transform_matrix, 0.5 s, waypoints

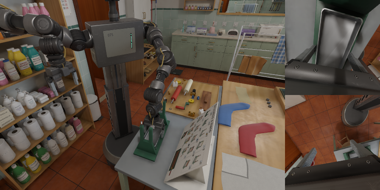R 351 -390 1232, 0 0 -100, -52 85 0, 110. L 548 11 876, 0 0 -100, -78 -63 0, 104. Base. Camera 1119 -352 1614, -74 38 -55, 47 88 -3
right matrix: -0.853 -0.521 -0.001 0.351 -0.521 0.853 0.004 -0.390 -0.001 0.004 -1.000 1.232; gripper: 0.110
left matrix: 0.632 -0.775 0.005 0.548 -0.775 -0.632 0.002 0.011 0.002 -0.005 -1.000 0.876; gripper: 0.104
base: 0.000 0.000 0.000

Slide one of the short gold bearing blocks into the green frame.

right matrix: -0.853 -0.521 -0.001 0.350 -0.521 0.853 0.004 -0.390 -0.001 0.004 -1.000 1.232
left matrix: 0.632 -0.775 0.005 0.548 -0.775 -0.632 0.002 0.011 0.002 -0.005 -1.000 0.913
